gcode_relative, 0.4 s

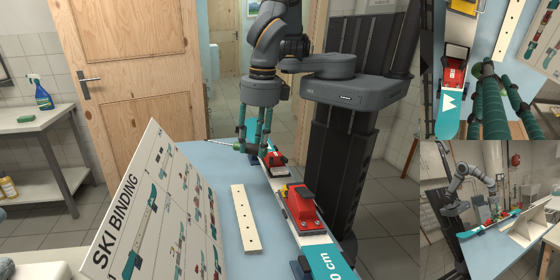R 536 58 145, 7 -5 -100, 89 45 4, 47. Base. Camera 960 476 471, -49 -75 -45, -81 58 -7

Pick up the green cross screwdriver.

G91 G1 X-49.8 Y77.5 Z-4.4 A1.5 B3.0 C21.2 S33.7
